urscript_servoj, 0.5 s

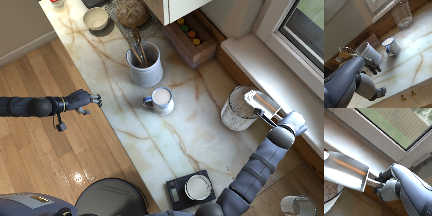R joints 61 71 -50 46 63 -44 19, 569 -775 235, 19 -10 -98, 72 -66 21, 0, tips 15 41 123, 24 52 126, 6 46 123, -10 44 56, -22 42 51. L joints 73 36 -87 116 -138 52 -131, 500 -9 184, 11 -15 -98, -73 66 -18, 42, tips 15 -18 124, 24 -75 125, 6 -75 125, -10 -41 66, -21 -39 60. Torso joints 854. Camera 218 -422 1102, 35 12 -93, 21 -98 -5
servoj([1.0571, 1.2385, -0.8642, 0.8031, 1.1056, -0.7708, 0.3385]) # right
rq_move(255) # right
set_thumb([0.015, 0.041, 0.123]) # right
set_index([0.024, 0.052, 0.126]) # right
set_middle([0.006, 0.046, 0.123]) # right
set_ring([-0.010, 0.044, 0.056]) # right
set_little([-0.022, 0.042, 0.051]) # right
servoj([1.2751, 0.6292, -1.5230, 2.0188, -2.4022, 0.9052, -2.2850]) # left
rq_move(142) # left
set_thumb([0.015, -0.018, 0.124]) # left
set_index([0.024, -0.075, 0.125]) # left
set_middle([0.006, -0.075, 0.125]) # left
set_ring([-0.010, -0.041, 0.066]) # left
set_little([-0.021, -0.039, 0.060]) # left
set_torso([0.854])

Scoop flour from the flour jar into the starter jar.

servoj([0.9978, 1.2965, -0.8472, 0.8643, 1.2000, -0.7520, 0.2771]) # right
set_thumb([0.016, 0.065, 0.111]) # right
set_index([0.021, 0.039, 0.121]) # right
set_middle([0.005, 0.037, 0.117]) # right
set_ring([-0.011, 0.043, 0.056]) # right
set_little([-0.021, 0.041, 0.051]) # right
servoj([1.2749, 0.6301, -1.5227, 2.0214, -2.4037, 0.9064, -2.2836]) # left
rq_move(143) # left
set_thumb([0.015, -0.017, 0.124]) # left
set_ring([-0.010, -0.041, 0.065]) # left
